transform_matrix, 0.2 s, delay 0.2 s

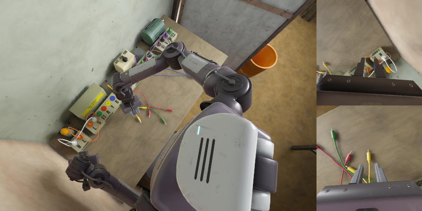R 378 -71 887, -31 11 -94, 35 94 0, 30. L 386 249 1050, 21 0 -98, 68 71 15, 24. Base. Camera 173 60 1939, 11 -23 -97, -80 -59 5
right matrix: -0.883 0.350 -0.313 0.378 0.332 0.937 0.112 -0.071 0.333 -0.005 -0.943 0.887; gripper: 0.030
left matrix: -0.699 0.685 0.207 0.386 0.700 0.714 0.004 0.249 -0.145 0.148 -0.978 1.050; gripper: 0.024
base: 0.000 0.000 0.000

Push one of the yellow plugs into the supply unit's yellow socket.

right matrix: -0.879 0.350 -0.323 0.353 0.331 0.937 0.114 -0.062 0.342 -0.006 -0.940 0.848
